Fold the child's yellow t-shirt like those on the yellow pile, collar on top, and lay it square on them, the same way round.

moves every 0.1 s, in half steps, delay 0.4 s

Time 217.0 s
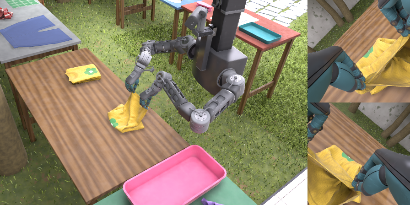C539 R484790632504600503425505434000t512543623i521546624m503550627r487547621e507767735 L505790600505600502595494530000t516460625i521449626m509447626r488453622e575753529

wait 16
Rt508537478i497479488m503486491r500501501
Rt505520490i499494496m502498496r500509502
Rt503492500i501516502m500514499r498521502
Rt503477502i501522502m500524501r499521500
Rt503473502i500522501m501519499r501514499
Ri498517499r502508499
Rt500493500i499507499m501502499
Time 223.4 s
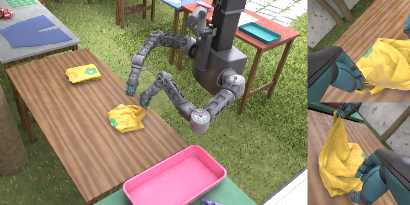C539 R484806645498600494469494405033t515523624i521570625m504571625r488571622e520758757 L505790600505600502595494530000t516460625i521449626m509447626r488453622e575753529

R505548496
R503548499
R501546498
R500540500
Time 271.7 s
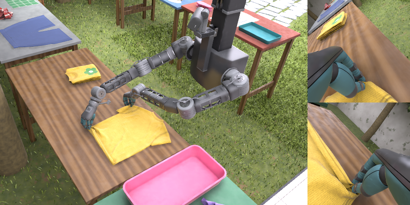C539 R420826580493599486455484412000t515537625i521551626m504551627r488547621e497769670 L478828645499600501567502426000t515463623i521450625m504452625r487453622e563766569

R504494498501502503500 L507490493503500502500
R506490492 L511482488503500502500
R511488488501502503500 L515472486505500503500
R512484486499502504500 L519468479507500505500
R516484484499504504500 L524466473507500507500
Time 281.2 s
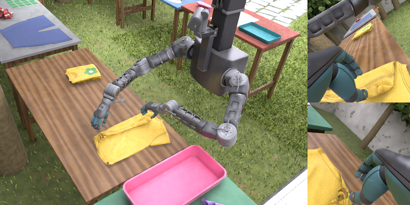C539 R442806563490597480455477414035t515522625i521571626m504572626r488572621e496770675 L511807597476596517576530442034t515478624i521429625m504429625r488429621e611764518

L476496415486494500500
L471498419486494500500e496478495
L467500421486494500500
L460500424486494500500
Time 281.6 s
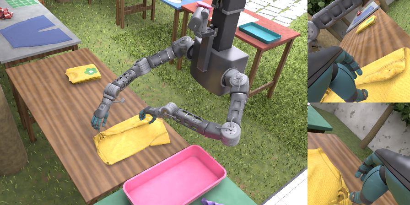C539 R442806563490597480455477414035t515522625i521571626m504572626r488572621e496770675 L508806581476597508578524442034t515478624i521429625m504429625r488429621e614760515

L459502426486494500500
L455504428486494500500
L455508428487494501500
L452512428487494501500
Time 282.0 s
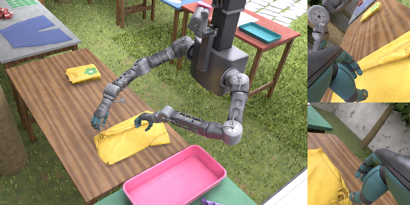C539 R442806563490597480455477414035t515522625i521571626m504572626r488572621e496770675 L502805564476597497580519444034t515478624i521429625m504429625r488429621e614756514

L451514427484494501500e466492511
L448516428484494501500
L445518428486494503500
L443522431487494501500
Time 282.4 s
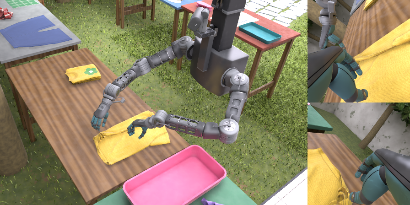C539 R442807563490597480455477414035t515522625i521571626m504572626r488572621e496770675 L493806548476596487583513445034t515478624i521429625m504429625r488429621e609755516

L442522436487494501500
L446522444487494501500
L451520452489494502500
L460516460490496500500
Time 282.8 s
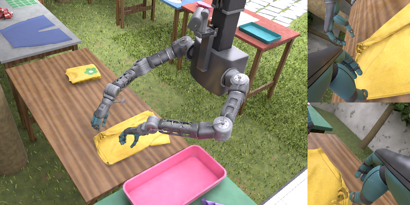C539 R442806563490597480455477414035t515522625i521571626m504572626r488572621e496770675 L482810533476594477585509448034t515478624i521429625m504429625r488429621e601755519

L467512470492498502500
L478508480
L486508488497498501500
hold
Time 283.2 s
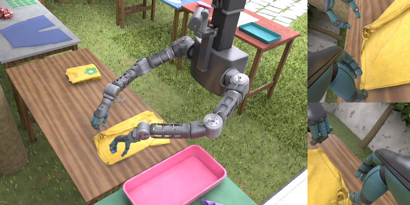C539 R442806563490597480455477414035t515522625i521571626m504572626r488572621e496770675 L471814521477592468587505451034t515478624i521429625m504429625r488429621e590757526

hold
hold
R500506500500502500500
R500512500503504499500
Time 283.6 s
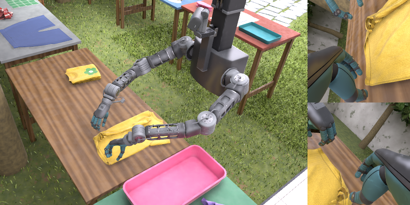C539 R442806563490597480455477414035t515522625i521571626m504572626r488572621e496770675 L466817516477591465588503452034t515478624i521429625m504429625r488429621e584757531

R500522500504506498500
R499528502505508496500
R498534503505508496500
R501534503505508496500
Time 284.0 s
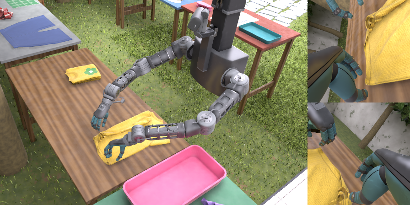C539 R442807563489597480454477414035t515522625i521571626m504572626r488572621e496770675 L465817516478591464588503452034t515478624i521429625m504429625r488429621e584757531

R502534501507510497500
R499532502507510497500
R497524501
R499516502501504498500
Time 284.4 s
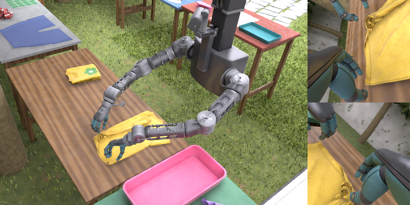C539 R442813563491598484449482416035t515522625i521571626m504572626r488572621e497772674 L465817516478591464588503452034t515478624i521429625m504429625r488429621e584757531

R500508500
hold
hold
hold
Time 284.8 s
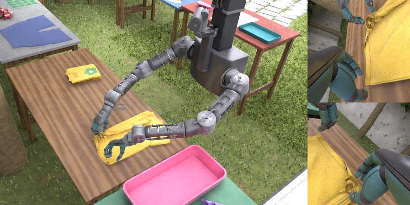C539 R442819564492599488444485418035t515522625i521571626m504572626r488572621e498773671 L466817516478591464588503452034t515478624i521429625m504429625r488429621e584757531

R500500500t500506500i500494500m500494500r500496500
R501502498
R501504498t500506500i500494500m500494500r500496500
R501504498t500506500i500494500m500494500r500496500
R499504497t500505500i500494500m500494500r500496500
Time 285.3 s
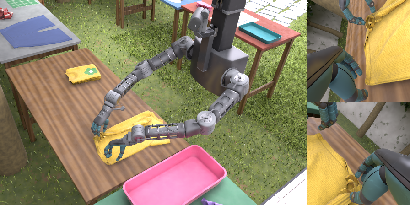C539 R442820564492599488443486419035t515522625i521571626m504571626r488572621e499773671 L465817516478591464588503452034t515478624i521429625m504429625r488429621e584757531

Rt500505500i500494500m500494500r500496500
R501502498t500506500i500493500m500494500r500496500
Rt500506500i500493500m500494500r500496500
Rt500506499i500493499m500494499r500496500
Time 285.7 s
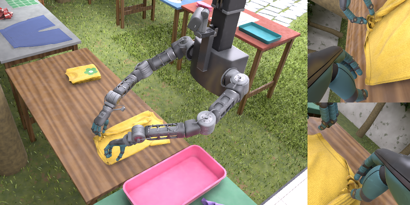C539 R442820563492599488443486419019t515530625i521563626m504563626r488567621e499773671 L466817516478591464588503452034t515478624i521429625m504429625r488429621e584757531

Rt500506499i500493499m500493499r500496500
Rt500506500i500494499m500494500r500496500
Rt500504500i500495499m501495500r500496500
Rt500505500i500495499m501495500r500496500
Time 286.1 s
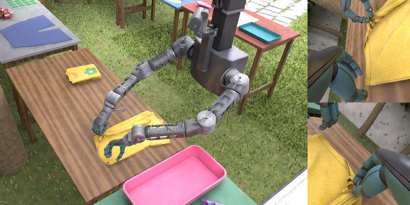C539 R442821563492599488443486419005t515536625i521555626m504556626r488562621e499773670 L466817516478591464588503452034t515478624i521429625m504429625r488429621e584757531

Rt500507500r500496500
Rm500497499r500496500
Rt501507497i499497499m500497498r500492500
Rt501513496i498492497m500496498
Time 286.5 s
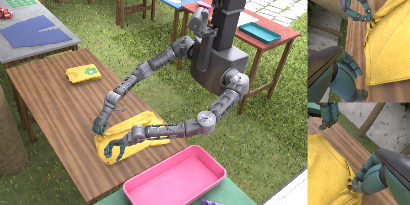C539 R442821563492599488443486419000t515540625i522550626m504550626r488557621e499773670 L466817516478591464588503452034t515478624i521429625m504429625r488429621e584757531

Rt502517494i498489496m500495498
hold
Ri499489496
R498500499t502517494
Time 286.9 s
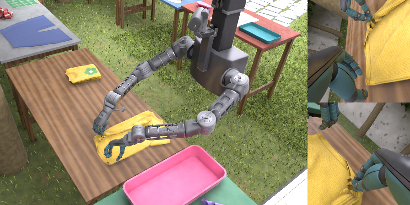C539 R442821563492599488443486419000t515542626i522551626m504548626r488550622e499773670 L466817516478591464588503452034t515478624i521429625m504429625r488429621e584757531

R498500496499500502500
R495500489498500503500i497490496
R491500484494498505500
R490500479491496506500
R490500476488496506500
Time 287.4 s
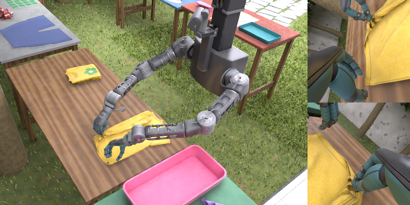C539 R442821563492599488443486419000t515543625i523549625m503547626r488547621e499773670 L466817516478591464588503452034t515478624i521429625m504429625r488429621e584757531

R489502473488498506500
R489504473490498508500
R492504473490498508500m501496497
R494506474490498508500
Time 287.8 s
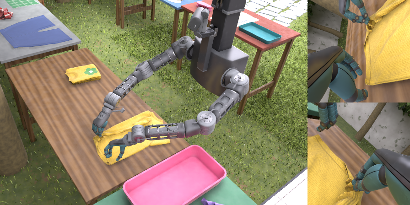C539 R440821560489598484445481419000t514544625i522550626m503547626r488547621e500773668 L466817516478591464588503452034t515478624i521429625m504429625r488429621e584757531

R495508475491500506500
R497510476492500504500
R498510479492500504500
R497508486
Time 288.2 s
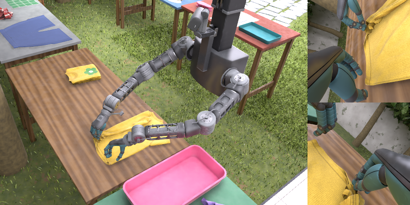C539 R438821554485596477448472419000t514544625i522550626m503547626r488547621e502773664 L466817516478591464588503452034t515478624i521429625m504429625r488429621e584757531

R500506493
R499502497499500502500
hold
Rt501500499i499500500m500503500r500504500
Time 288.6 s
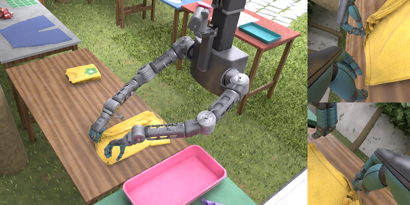C539 R437823549481594471449465421000t514544625i522550626m504547625r488547621e504773659 L466817516478591464588503452034t515478624i521429625m504429625r488429621e584757531

Rt501499499i500501500m500504500
Rt500499499
Rt500501499
Rt501504499i501500500m500499500
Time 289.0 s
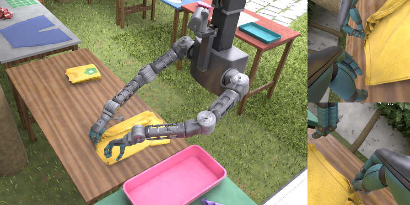C539 R437824548480593470449464422000t514544625i522550626m504547625r488547621e505773658 L465817516478591464588503452034t515478624i521429625m504429625r488429621e584757531

Rt502510498i500496499m500494500r500496500
Rt502515496i499493497m500493498
Rt502518494i498491496m501493497
Rt503518494i498490496m501494497
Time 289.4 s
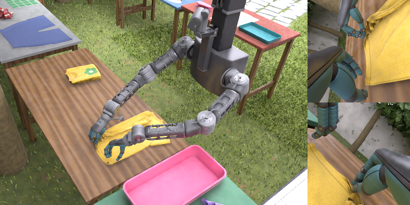C539 R437824548480593470449464422000t513540625i521549625m504551625r488551621e505773658 L466817516478591464588503452034t515478624i521429625m504429625r488429621e584757531

Rt503517495
Rt501499499i500501500m500503499r500504500
Ri500502500m501503499
hold
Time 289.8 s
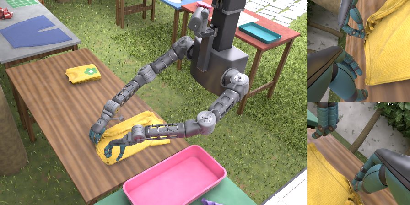C539 R437824548480593470449464422000t513543625i521549625m503548626r488547621e505773658 L466817516478591464588503452034t515478624i521429625m504429625r488429621e584757531

Rt501502499i500501500m501500500
Rt502511498i500496499m500494500r500496500
Rt503516496i500493497m500492499
Rt503519495i499492497m500492498
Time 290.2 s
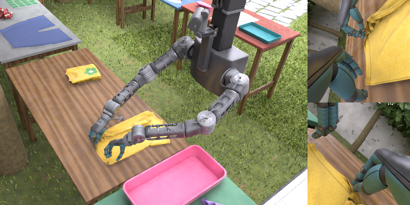C539 R437824548480593470449464422000t513541625i521549625m504551625r488550621e505773658 L466817516478591464588503452034t515478624i521429625m504429625r488429621e584757531

hold
Rt503517495i498491497
Rt502500499i500501500m501502498r500504500
Rt502499499i500503501m501502499
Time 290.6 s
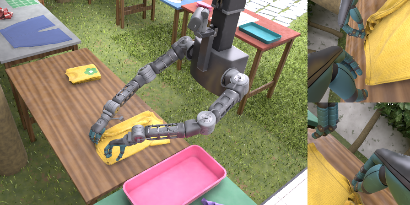C539 R437824548480593470449464422000t513543625i522548625m503549627r488547621e505773658 L466817516478591464588503452034t515478624i521429625m504429625r488429621e584757531

Rt501498499
Rt501501499i499499500
Rt501503499m500498499
Rt501504499i499497499
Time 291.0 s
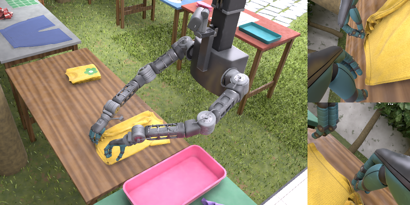C539 R437824548480593470449464422000t513543625i522550626m503550626r488548621e505773658 L466817516478591464588503452034t515478624i521429625m504429625r488429621e584757531

hold
Ri500498499
hold
R500498500t501499500i500502500m500503500r499504501
R500494500501500498500t501487501i501515502m500510501r500509500
R500486500501502498500t501479500i500520500m500520500r500520500
R500480500504502498500t501479500i499515499m501515499r501516500
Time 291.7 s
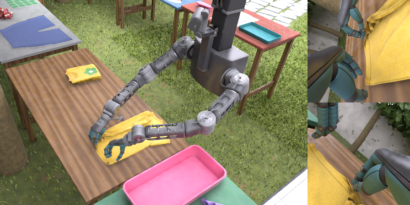C539 R437824548480593470449464422000t513542624i522551626m503551626r488551621e505773658 L466817516478591464588503452034t515478624i521429625m504429625r488429621e584757531

R501474503505504496500i499512498m501514499
R503470507505504496500r500508500
R504470508506504495500
R506474509509504494500
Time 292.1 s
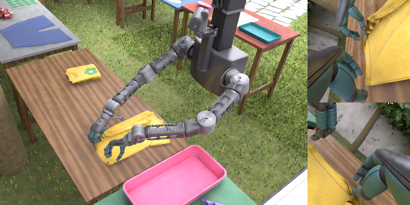C539 R437822548481594471449465422021t515529625i522566627m503564626r487564622e504773658 L466817516478591464588503452034t515478624i521429625m504429625r488429621e584757531

R510474514510506492500
R514478522510506492500
R518482530513506492500e484494527
R520488531513508492500
